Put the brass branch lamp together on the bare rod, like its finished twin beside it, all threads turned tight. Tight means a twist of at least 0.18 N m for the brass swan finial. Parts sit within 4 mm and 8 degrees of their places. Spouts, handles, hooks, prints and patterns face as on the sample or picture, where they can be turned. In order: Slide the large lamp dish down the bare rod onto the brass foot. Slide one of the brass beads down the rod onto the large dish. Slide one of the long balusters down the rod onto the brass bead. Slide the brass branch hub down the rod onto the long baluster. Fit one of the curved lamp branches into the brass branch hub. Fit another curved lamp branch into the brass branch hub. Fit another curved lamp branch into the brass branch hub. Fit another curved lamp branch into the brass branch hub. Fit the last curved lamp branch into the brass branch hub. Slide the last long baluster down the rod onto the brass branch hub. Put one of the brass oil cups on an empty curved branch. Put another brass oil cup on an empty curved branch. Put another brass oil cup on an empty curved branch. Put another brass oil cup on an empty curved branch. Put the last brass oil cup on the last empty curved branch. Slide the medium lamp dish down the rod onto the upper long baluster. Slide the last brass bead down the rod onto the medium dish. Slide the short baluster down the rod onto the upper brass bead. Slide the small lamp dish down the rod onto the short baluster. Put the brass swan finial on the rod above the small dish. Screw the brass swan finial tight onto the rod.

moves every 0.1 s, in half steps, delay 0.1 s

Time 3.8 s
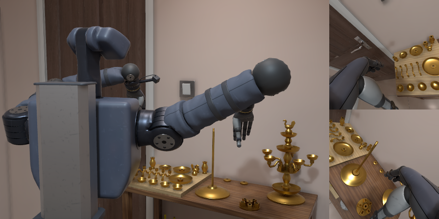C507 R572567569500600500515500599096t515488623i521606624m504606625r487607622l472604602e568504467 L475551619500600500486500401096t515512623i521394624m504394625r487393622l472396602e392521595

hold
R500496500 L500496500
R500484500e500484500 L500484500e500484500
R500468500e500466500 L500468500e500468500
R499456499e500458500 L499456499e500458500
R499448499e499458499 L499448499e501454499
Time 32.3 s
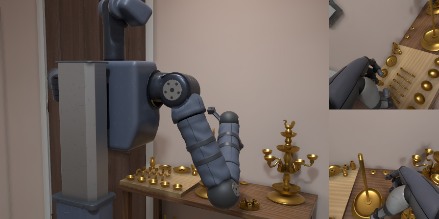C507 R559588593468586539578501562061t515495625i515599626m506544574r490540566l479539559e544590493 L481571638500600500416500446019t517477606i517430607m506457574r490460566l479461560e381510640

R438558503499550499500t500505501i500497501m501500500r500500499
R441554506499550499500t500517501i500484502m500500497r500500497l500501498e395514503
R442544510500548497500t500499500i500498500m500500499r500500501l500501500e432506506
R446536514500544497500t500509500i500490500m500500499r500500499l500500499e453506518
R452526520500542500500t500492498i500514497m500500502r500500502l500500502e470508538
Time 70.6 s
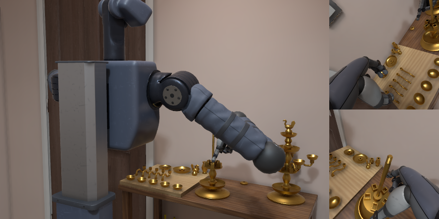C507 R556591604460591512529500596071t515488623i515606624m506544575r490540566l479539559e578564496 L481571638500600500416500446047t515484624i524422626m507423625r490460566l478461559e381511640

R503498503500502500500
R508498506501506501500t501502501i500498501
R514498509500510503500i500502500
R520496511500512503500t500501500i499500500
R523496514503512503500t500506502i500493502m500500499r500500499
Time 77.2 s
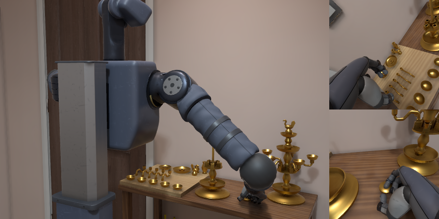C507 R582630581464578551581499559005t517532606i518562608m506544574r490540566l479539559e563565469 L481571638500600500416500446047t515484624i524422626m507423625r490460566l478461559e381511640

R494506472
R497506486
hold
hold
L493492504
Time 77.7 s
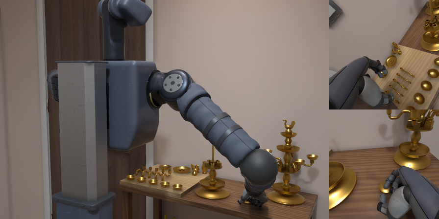C507 R581630575464578551580499559005t517532606i518562608m506544574r490540566l479539559e562562464 L481571638500600500416500446047t515484624i524422626m507423625r490460566l478461559e381511640

L483482508
Ri499500500 L470466515
L458450523
L442434530
L433426532
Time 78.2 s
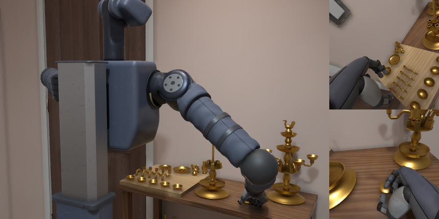C507 R581630575464578551580499559005t517532606i518562608m506544574r490540566l479539559e562562464 L474564642500600500416500446047t515484624i524422626m507423625r490460566l478461559e373509636

L439430530e441484457
L449442525e456486465
L466460520
L480478511
L492490506
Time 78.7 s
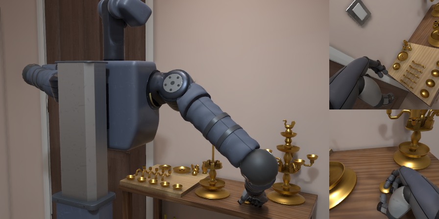C507 R581630575464578551580499559005t517532606i518562608m506544574r490540566l479539559e562562464 L459548649500600500416500446047t515484624i524422626m507423625r490460566l478461559e359505626

hold
hold
hold
hold
R497494497
R497484497
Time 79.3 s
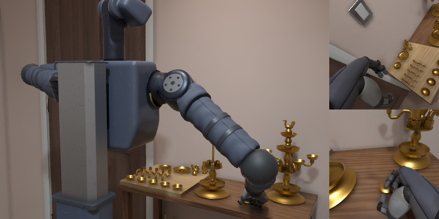C507 R581630575464578550580499559005t517532606i518562608m506544574r490540566l479539559e562562464 L458546650500600500416500446047t515484624i524422626m507423625r490460566l478461559e358505625

R493474501497496500500
R483474503497492500500i500500499
R462476504497484497500
R441480506494476494500
R432482508494472494500
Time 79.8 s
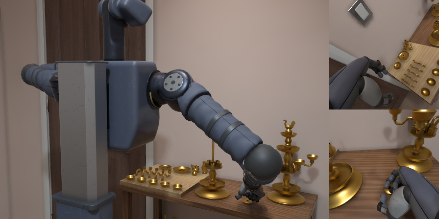C507 R576625575461580546576500565005t517532606i518562607m506544574r490540566l479539559e564558463 L458546650500600500416500446047t515484624i524422626m507423625r490460566l478461559e358505625

R435484508496472493500
R452490506497478494500
R472494503499486499500
R486496500
R494498500500498500500
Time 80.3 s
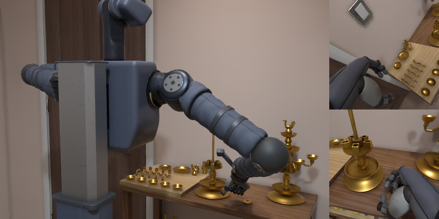C507 R561621576457583534561499579005t517532606i518562607m506544574r490540566l479539559e569554465 L458546650500600500416500446047t515484624i524422626m507423625r490460566l478461559e358505625

R500500500
hold
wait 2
Rt500499501i500501502m500500501
Rt501493508i498510511m500499510
Rt501480517i499524518m498512533
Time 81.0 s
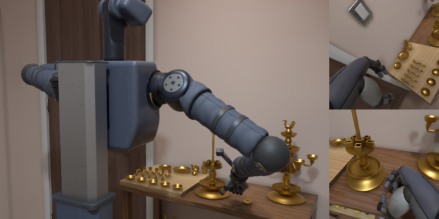C507 R561621576456583534560499580007t517532607i518563609m506543575r490540566l479539559e569554465 L458546650500600500416500446047t515484624i524422626m507423625r490460566l478461559e358505625

Rt501467516i502535513m497542547
Rt499468508i506530504m500554537
Rt498477500i506516499m502542515
Rt497489498i505506499m503522501
Rt498495498m501513499
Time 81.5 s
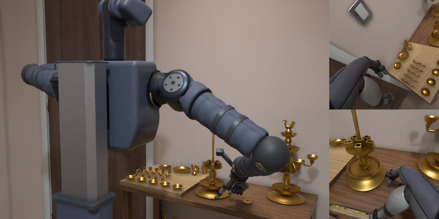C507 R561621576456583534560499580095t517491624i522604625m506597626r490540566l479539559e569554465 L458546650500600500416500446047t515484624i524422626m507423625r490460566l478461559e358505625

hold
R499500499t499499500m500503500
R492498494499496499500
R483496489499492499500t500502501i500498501m500498500
R470494479499486496500m500498500
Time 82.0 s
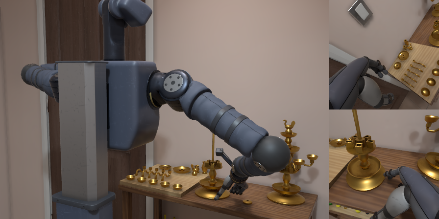C507 R560621575456584532559499581096t515488623i524605625m506606625r490540566l479539559e570552464 L458546650500600500416500446047t515484624i524422626m507423625r490460566l478461559e358505625

R460492474497480494500t500504501i500496501m500496500
R452490480496474493500t500508502i500499500m500498500
R445488490496474493500t500502501
R445486504497474494500t500502500i500499500m500498500e521490521
R445484518499476493500t500507501i499495501m500495500r500500498l500500499e518506530
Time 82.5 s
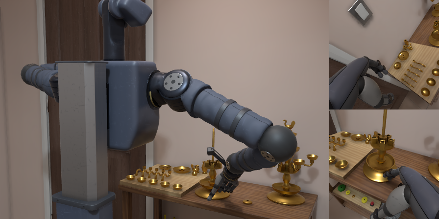C507 R549619570456587522543499590093t515494625i524602625m506602625r490540566l479539559e573547465 L458546650500600500416500446047t515484624i524422626m507423625r490460566l478461559e358505625

R445484527499476493500t500503500i500495500m500495500r500500501l501500500e511524534
R443482534500478494500i500496500m500495500r500500501
R445482538500478494500i500497499m500495500l500500501
R443482542499476493500t500505499i500496500m500495500
R443484545499476493500t500506499i500496500m500495500
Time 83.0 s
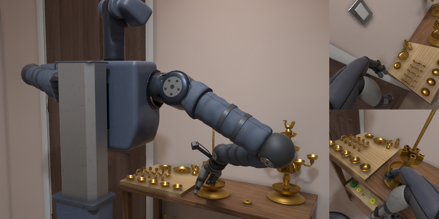C507 R534615577458590512522498598083t515497625i524595626m506595625r490540566l479539559e575554474 L458546650500600500416500446047t515484624i524422626m507423625r490460566l478461559e358505625

R443484548499476493500t500501500m500498500
R443484548501474493500t500498500i500499500m500499500
R443486551501472493500t500503500i500495500m500495500
R443488551500472492500t500509499
R443490554501470490500t500510499i500496500m500495500
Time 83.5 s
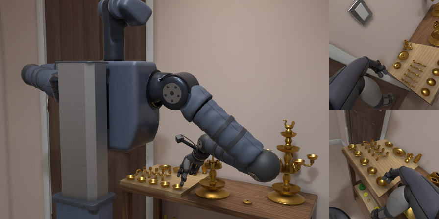C507 R518611590463593501496497600074t515501625i524590625m506590625r490540566l478539560e572570493 L458546650500600500416500446047t515484624i524422626m507423625r490460566l478461559e358505625

R442492555503470492500t500503500i500495500m500495500
R445494558504470493500t500505500m500495500
R446496559504470493500t500505500i500495500m500495500
R448498561504470493500t500504500i500495500m500495500
R449500565504470493500t500504500i500495500m500495500
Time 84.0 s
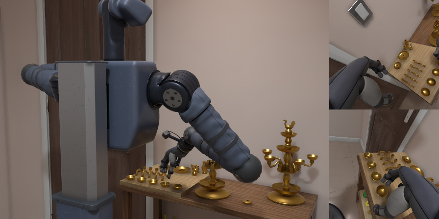C507 R503609606472596494468497595055t515512624i524583625m506581625r490540566l478539560e566578519 L458546650500600500416500446047t515484624i524422626m507423625r490460566l478461559e358505625

R450500566506472492500t500504500i500495500m500495500
R452502568506472492500t500504500i500495500m500496500
R453504569506472494500t500504500i500495500m500495500
R456506572506474494500t500504500i500496500
R456506572506474494500t500504500i500495500m500495500
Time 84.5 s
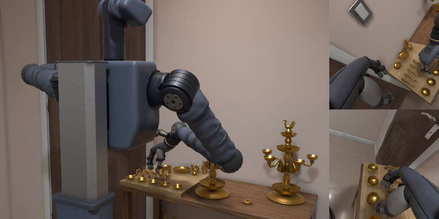C507 R489610624481598491442496582041t515518624i523574626m506574625r490540566l478539560e557577544 L458546650500600500416500446047t515484624i524422626m507423625r490460566l478461559e358505625

R456506572507474496500t500504500i500496500
R457506573507474496500t500504500i500495500m500495500
R459508572508476494500t500504500
R459508569507476496500t500504500i500496500m500496500
R463508562506478497500t500504500e443460562
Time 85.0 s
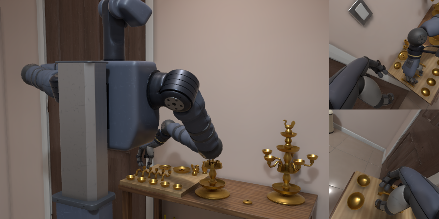C507 R478612644488599492424496564028t515524624i523567626m506567625r490540566l478539560e543571566 L458546650500600500416500446047t515484624i524422626m507423625r490460566l478461559e358505625

R470506552506482497500t500504500i500497500e455454554
R482504538506488497500t500504499i500497499m500498499r500500499e469464537
R490502521504494499500t500501500i500499500m500499500r500501500e482478521
R497500508t500503499i500498499m500498499r500500499
Rt500509498i499495499m500496499r500500498l501500498
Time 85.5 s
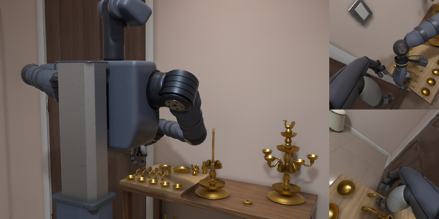C507 R470613657491599495415495552019t516530624i523563625m506563625r490540566l478539560e531561579 L458547650500600500416500446047t515484624i524422626m507423625r490460566l478461559e358505625

Rt501514496i499493498m500494498r500500497l501500497
Rt499497501i500503501m500502501r500500499l501500499
R500504500r500500502l500500502
R500510497i501505501l500500502
R500518497t500497501e503500500
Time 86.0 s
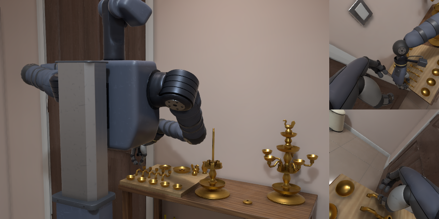C507 R470613657491599495415495552014t515533624i523562625m506562625r490540564l479539558e531561579 L458547650500600500416500446047t515484624i524422626m507423625r490460566l478461559e358505625

R500526497e506496503
R501528499e503494503
R500524500e499494501
R500516500e499496501
hold
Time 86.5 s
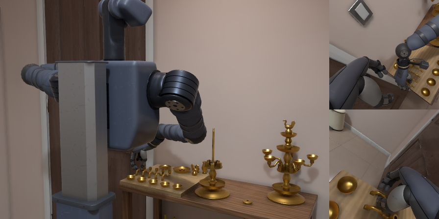C507 R470620657491599495415495552019t515530625i524564625m506564625r490540566l479539560e531560579 L458546650500600500416500446047t515484624i524422626m507423625r490460566l478461559e358505625

hold
R500500500t500503500i500499500m500499500
Rt500506500i500496500m500496500
Rt500506500m500495500
Rt500505500i500496500m500495500
Rt500505500i500496500m500495500
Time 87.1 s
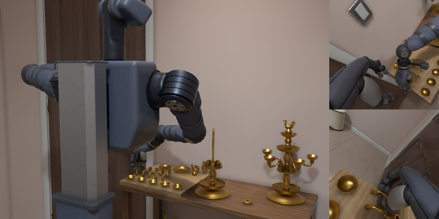C507 R470621657491599495415495552011t515535625i524561625m506560625r490540566l479539560e531560579 L458546650500600500416500446047t515484624i524422626m507423625r490460566l478461559e358505625

Rt500505500i500496500m500495500
Rt500500499i500495500m501500500
Rt500504499i500499500m500499499
Rt501511497i499498499m500496498r500500499l500500499
Rt502517495i499496498m499493497r500500497l500500497
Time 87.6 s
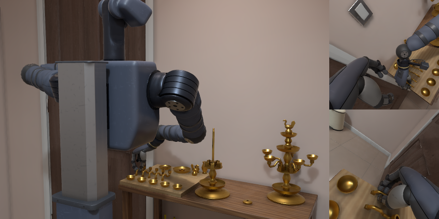C507 R470621657491599495415495552006t515536625i524556626m506557625r490540566l479539560e531560579 L458546650500600500416500446047t515484624i524422626m507423625r490460566l478461559e358505625

Rt502519493i498493497m499491496
Rt502517494i498492497r500500497l501501497
Rr500500497
Rr500500497l501501498
Rr500500497l500500498
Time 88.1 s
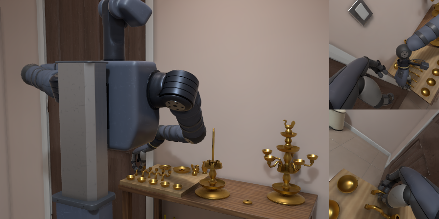C507 R470621657491599495415495552003t515539625i523557625m506557625r490540561l479540555e531560579 L458546650500600500416500446047t515484624i524422626m507423625r490460566l478461559e358505625

hold
R500498500503500500500r500501497l500500498
R499494499506500497500e513496499
R500490497e517490500
R500484500r499501499l500501499
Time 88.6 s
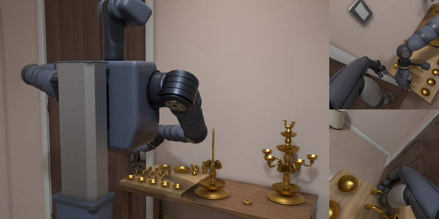C507 R470620657492600497415495552003t515539625i523557625m506557625r490541557l479540552e532560579 L458546650500600500416500446047t515484624i524422626m507423625r490460566l478461559e358505625

R500480500
R499478499
R501474496501502499500r500501499l500501499
R504466493501506499500
R516464479500516500500
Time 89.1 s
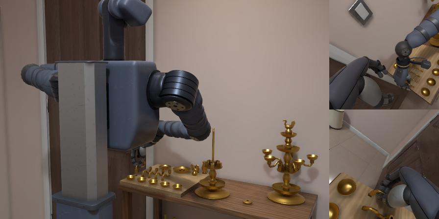C507 R470614656493600498415495553003t515539625i523557625m506556625r490542556l478542551e535557580 L458547650500600500416500446047t515484624i524422626m507423625r490460566l478461559e358505625

R527468459500530500500
R540474441501544501500
R548478427501552501500
R551482418499556501500
R552484417499556501500
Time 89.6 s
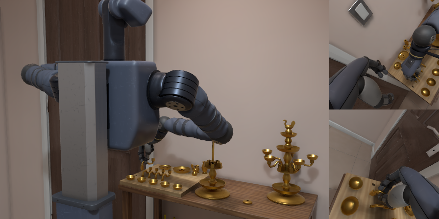C507 R482606640493600502444494583003t515539625i523557625m506556625r490542556l478542551e558560565 L459546650500600500416500446047t515484624i524422626m507423625r490460566l478461559e358505625

R558488417500554500500
R567492414500550500500
R574496412500546500500
R577498412499544499500e543510412
R582498415499540499500t501517494r500501500
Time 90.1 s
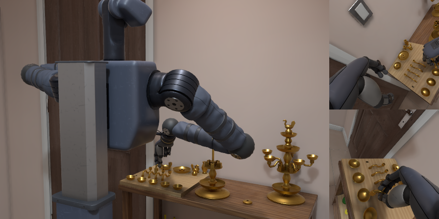C507 R499604619494600506483493598003t515539625i523557625m506556625r490542556l478542551e569566545 L458546650500600500416500446047t515484624i524422626m507423625r490460566l478461559e358505625

R586498417499534499500
R592494420497528497500
R598488425499522499500e551450398
R602478435499518499500e553428400
R605468444497516500500
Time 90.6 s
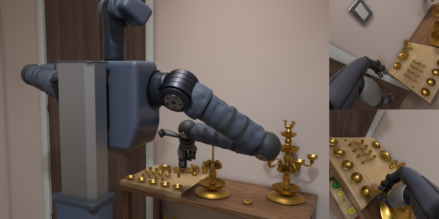C507 R524602597497600508511493599003t514539625i523557625m506556625r490543556l478542551e582560518 L458547650500600500416500446047t515484624i524422626m507423625r490460566l478461559e358505625

R605458455497512500500
R603450465499510499500
R602440480500512500500
R598432496500516500500
R579436520499526499500
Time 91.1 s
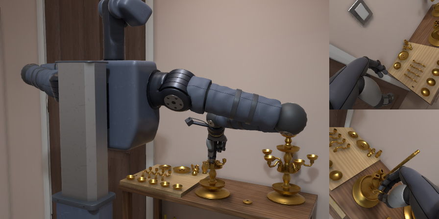C507 R552588588498600507524493597003t514539625i523557625m506556625r490543556l478542551e591535493 L458546650500600500416500446047t515484624i524422626m507423625r490460566l478461559e358505625

R552448544499536499500
R528466551500534500500
R511482545501528499500
R501496527500518497500
R500502511499508499500
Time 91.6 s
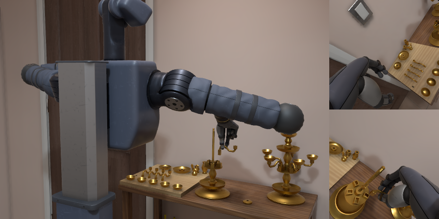C507 R563578598500600508549493587003t514539625i523557625m506556625r490543556l478542551e592536501 L458547650500600500416500446047t515484624i524422626m507423625r490460566l478461559e358505625

R500504503
R499504499501502499500
R499502499
R499500501500500500500
hold
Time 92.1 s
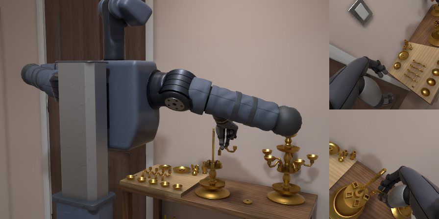C507 R563579598501600507552493585003t514539625i523557625m506556625r490543556l478542551e592538504 L458546650500600500416500446047t515484624i524422626m507423625r490460566l478461559e358505625

hold
R499510499501498499500
R499524499503496497500
R500532497501496499500e499500493
R501532499501498499500
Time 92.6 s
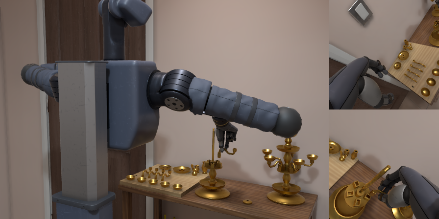C507 R563582599502600508550492586003t514539625i523557625m506556625r490543556l478542551e591539503 L458547650500600500416500446047t515484624i524422626m507423625r490460566l478461559e358505625

R500526500
R500520500
R500510500
hold
hold
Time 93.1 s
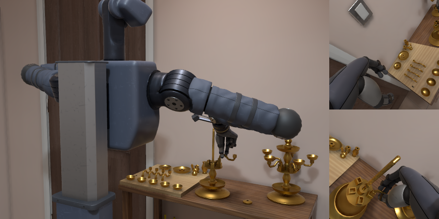C507 R563588599502600509549491587003t514539625i523557625m506556625r490543556l478542551e591540503 L458546650500600500416500446047t515484624i524422626m507423625r490460566l478461559e358505625

R500506500
R500512500
R500514500
R500514500
Rt500516494
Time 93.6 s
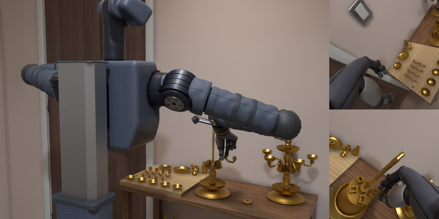C507 R563590599502600509549491587003t514539625i523557625m506556625r490543556l478542551e591541502 L458546650500600500416500446047t515484624i524422626m507423625r490460566l478461559e358505625

hold
hold
Rt500508497i500496498m500496498
R500500500t501500500i500500501m500499500
Rt500499500i500502500m500501500
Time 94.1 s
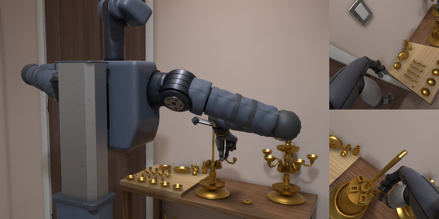C507 R563591599502600509549491587004t514538625i524557625m506557625r490543556l478542551e591541502 L458546650500600500416500446047t515484624i524422626m507423625r490460566l478461559e358505625

Rt500498500i499503500m500503500
Rt500497500i500504500m500504500
Rt500492500i500507500m500507500r500499502l500499501
Rt501494500i500503500m500504500r500500504l501498505
Rr500499504l500499503
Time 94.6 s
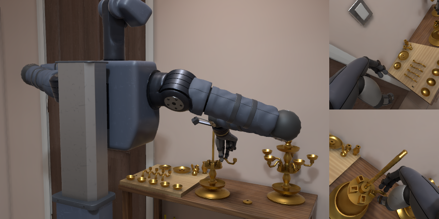C507 R563591599502600509549491587017t514531625i523563625m506563626r490543557l478541552e591541502 L458546650500600500416500446047t515484624i524422626m507423625r490460566l478461559e358505625

Ri501500500l501499505
Rm501500500r500497504
R500494500r500498504l501499504
R500482500r500499505
R501466507500494500500r500500502
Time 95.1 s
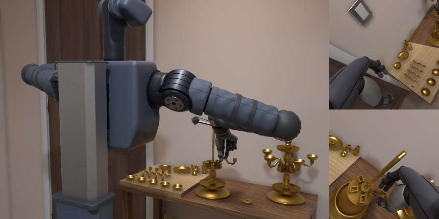C507 R563590599502600509549491587019t515530625i524564625m507564626r490540564l479539558e591541502 L458546650500600500416500446047t515484624i524422626m507423625r490460566l478461559e358505625

R506450520500486500500r500500502
R508434537500478503500
R508422554500468503500
R496414564499458501500
R476414566499454501500
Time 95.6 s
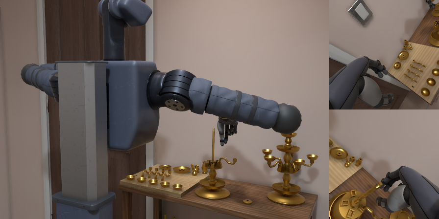C507 R564573608499600509530492595019t515530625i524564625m507564626r490540566l479539559e592537507 L458546650500600500416500446047t515484624i524422626m507423625r490460566l478461559e358505625

R448430561500458503500e500488576
R418448554501462501500
R398468545500466500500
R387488537499472501500
R381500531500478503500
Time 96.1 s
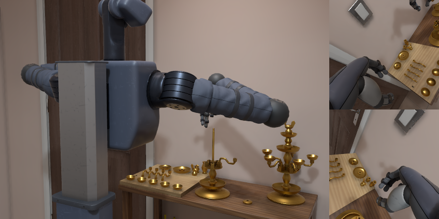C507 R544558623495600507494493600019t515530625i524564625m507564626r490540566l479539559e591535528 L458546650500600500416500446047t515484624i524422626m507423625r490460566l478461559e358505625

R381508528501480501500
R383516529500480500500
R385522532500480500500e453512583
R390534537499478501500
R397546541500474503500
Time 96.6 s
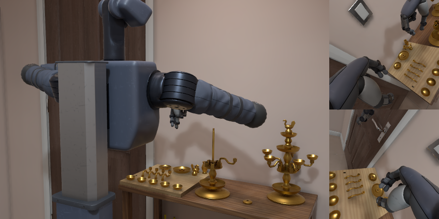C507 R512562632493600505474493596019t515530625i524564625m507564626r490540566l479539559e581540552 L458547650500600500416500446047t515484624i524422626m507423625r490460566l478461559e358505625

R408562541500470503500
R424578539499466501500
R438590539499462501500
R448598538500458503500
R456602535501458501500
